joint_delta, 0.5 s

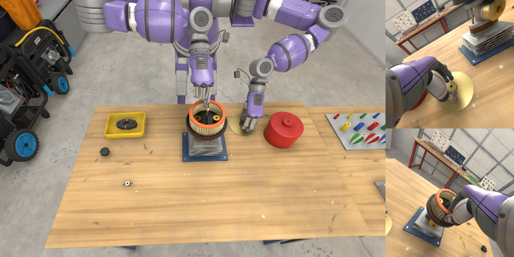R joints 137 27 -96 120 54 -87 96, 519 -2 199, 18 1 -98, 98 1 18, 1, tips 15 36 125, 16 59 126, 7 45 63, -10 43 56. L joints 119 63 -112 130 33 -57 90, 472 173 19, 1 -14 -99, -100 -1 -1, 33, tips 15 -23 124, 24 -70 125, 6 -71 125, -10 -40 66. Torso joints 342. Base. Camera 939 -57 631, -59 2 -81, 3 100 1

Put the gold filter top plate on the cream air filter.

R500500500500500500500512t500491500i499507500m500498507r500497507 L499499499499503501499491t500500500i500510500m500508500r500500500 B500500500
